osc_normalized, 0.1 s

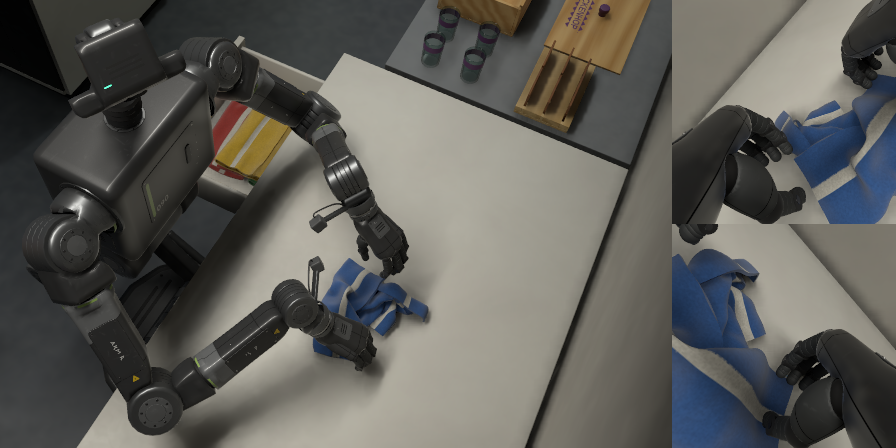R 469 -25 821, 2 0 -100, 96 27 2, 38, tips 15 20 124, 21 73 125, 4 73 125, -12 74 122, -27 76 109. L 444 141 887, 2 -1 -100, -97 25 -3, 37, tips 15 -21 124, 21 -72 126, 4 -73 125, -13 -74 122, -28 -76 109. Base. Camera 647 -560 2287, -20 46 -87, 89 46 4

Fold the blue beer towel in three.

[-0.003, 0.000, -0.005, 0.000, 0.000, 0.000, 0.21, 0.000, 0.000, 0.000, 0.000, 0.000, 0.000, 0.000, 0.000, 0.000, 0.000, 0.000, 0.000, 0.000, 0.000, 0.000, 0.000, 0.000, 0.000, 0.000, 0.000, 0.000, 0.23, 0.000, 0.000, 0.000, 0.000, 0.000, 0.000, 0.000, 0.000, 0.000, 0.000, 0.000, 0.000, 0.000, 0.000, 0.000, 0.000, 0.000, 0.000]
